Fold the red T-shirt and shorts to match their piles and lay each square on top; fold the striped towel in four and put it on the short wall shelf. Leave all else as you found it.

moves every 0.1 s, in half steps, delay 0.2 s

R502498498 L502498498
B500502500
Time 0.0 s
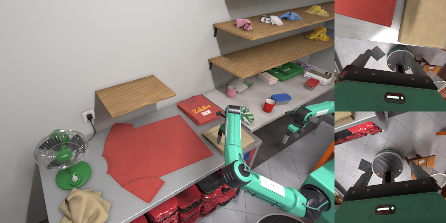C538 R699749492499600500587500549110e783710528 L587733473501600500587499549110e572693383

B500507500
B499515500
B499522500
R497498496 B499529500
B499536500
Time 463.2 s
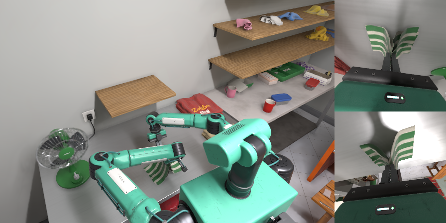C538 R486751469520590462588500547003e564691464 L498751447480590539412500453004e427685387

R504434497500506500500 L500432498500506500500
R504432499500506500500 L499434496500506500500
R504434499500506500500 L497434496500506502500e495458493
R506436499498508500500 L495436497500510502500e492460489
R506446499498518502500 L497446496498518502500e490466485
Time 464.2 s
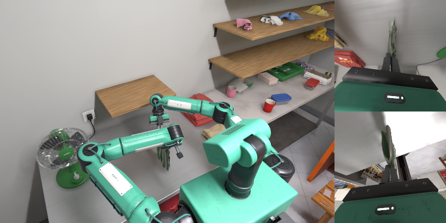C538 R488719470506590457597504523003e576675470 L496719446486589543403496477004e421665379

R517460503499532506500 L482460499501532508500
R517460503499532506500 L480458499499532506500
R517460503499532508500 L480460501499532506500
R514460502499532508500 L482460503499532508500
R510462500501532508500 L484462503501532508500
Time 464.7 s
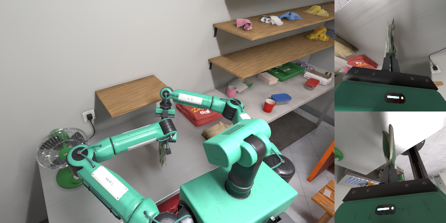C538 R491709471489590457599510496003e587673472 L491710446493589545401490504004e417662373

R508462501503532508500 L485464505503532508500
R506466501503532508500 L487466506505532507500e488488478
R506468499505532507500 L487466508506532509500e491488481
R508468499506530509500 L487466510506530509500
R508466501506530509500 L485468510507530507500
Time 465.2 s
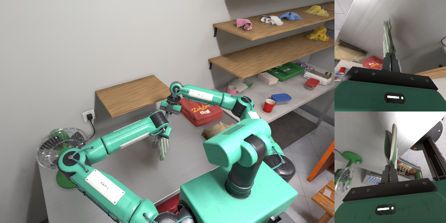C538 R494699472469589466592518464003e602669474 L486699448501588548408482535004e412657365

R508466499506532509500 L486468512507532507500
R506466497507532507500e534476496 L484468513508532509500
R508468497507532507500e528472495 L484466515506530509500
R508468497505530507500 L484466515506530509500
R508468499506530509500 L484466517506532509500
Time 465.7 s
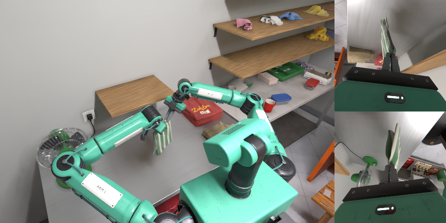C538 R496691472456588480578526443003e610664474 L482691452509585551422474557004e410657361

R508466499506532509500 L484466517507532507500
R508466497506532509500 L485468519507532507500
R507468495507528507500 L484470517507528507500
R505480495505518503500 L491480510503518506500
hold
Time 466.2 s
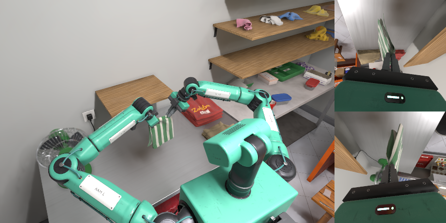C538 R497682472445584501554536424003e618657472 L477682457518583552446464576004e409658360

hold
hold
hold
hold
L501498496
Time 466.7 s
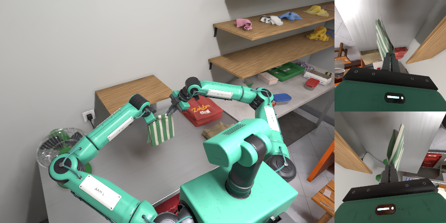C538 R498680472445583505550537422003e619656471 L476681458520583552450463578004e409658360

hold
hold
hold
R501494496 L501494496
R501484496e498486500 L501484496e500486500
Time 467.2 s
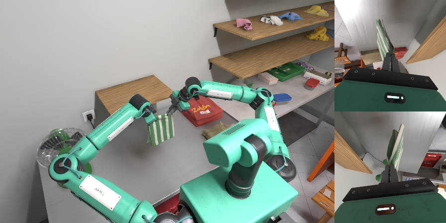C538 R498680471445583505550537422003e619656471 L476681458519583552450463578004e409658360

R502472498e498472500 L501472496e500472500
R502460498e498462500 L502460498e500462502
R502450498e496458501 L502452498e503458504
R502446498e496458501 L500448498e503458504
R502454498e496462501 L500454498e501462504
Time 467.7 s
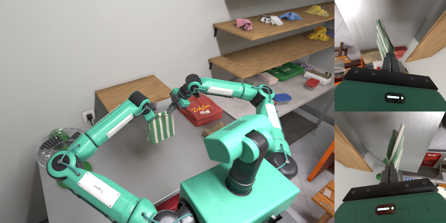C538 R498675471445583505550537422003e619650471 L476675458520583552450463578004e409652359

R502456498e496460501 L502454498e501460504
R502456498e496458501 L502454498e501458504
R502454498e496458501 L502454498e500458502
R502456498e496460501 L501456496e500460502
R502456498e496460501 L501456496e500462502
